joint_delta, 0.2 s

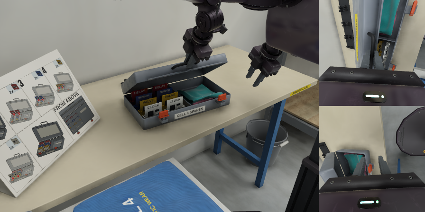R joints 35 39 -103 134 46 -97 148, 282 -63 148, 38 -2 -93, -92 6 -38, 35. L joints 93 50 -111 136 -68 -40 77, 404 151 218, 49 -4 -87, -87 6 -49, 10. Torso joints 882. Base. Camera -371 738 638, 73 -43 -53, -51 -86 0

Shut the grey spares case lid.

R501499501501499498500500 L480504476510522455493498 T499 B500500500
